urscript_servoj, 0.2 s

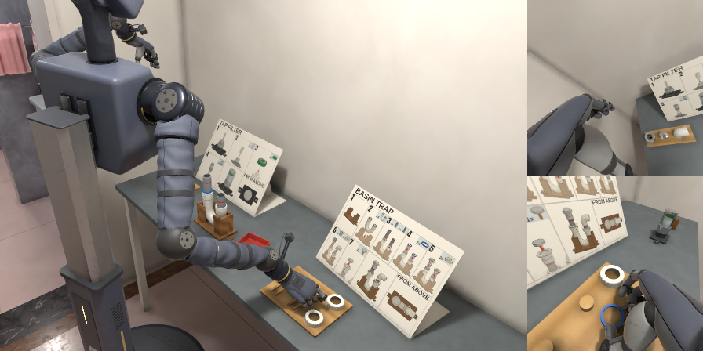R joints -38 19 23 87 -18 -33 116, 211 -579 28, 45 -4 -89, -8 -100 0, 30, tips 16 16 107, 16 78 108, 6 44 74, -10 40 66, -22 39 60. L joints 73 63 -45 124 69 -97 50, 484 272 546, 0 0 -100, -100 0 0, 96, tips 15 12 123, 21 -106 124, 4 -106 125, -13 -107 122, -28 -104 102. Torso joints 920. Base. Camera -703 -885 1001, 77 41 -50, 48 -87 3
servoj([-0.6700, 0.3319, 0.4052, 1.5232, -0.3209, -0.5691, 2.0177]) # right
rq_move(176) # right
set_thumb([0.016, 0.016, 0.107]) # right
set_index([0.016, 0.078, 0.108]) # right
set_middle([0.006, 0.044, 0.074]) # right
set_ring([-0.010, 0.040, 0.066]) # right
set_little([-0.022, 0.039, 0.060]) # right
servoj([1.2816, 1.0974, -0.7879, 2.1570, 1.2052, -1.7004, 0.8761]) # left
rq_move(0) # left
set_thumb([0.015, 0.012, 0.123]) # left
set_index([0.021, -0.106, 0.124]) # left
set_middle([0.004, -0.106, 0.125]) # left
set_ring([-0.013, -0.107, 0.122]) # left
set_little([-0.028, -0.104, 0.102]) # left
set_torso([0.920])
set_base([0.000, 0.000, 0.0000])

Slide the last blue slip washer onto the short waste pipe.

servoj([-0.6393, 0.3176, 0.4063, 1.4708, -0.3492, -0.5364, 2.0212]) # right
set_little([-0.021, 0.039, 0.060]) # right
set_base([0.000, 0.000, -0.0005])
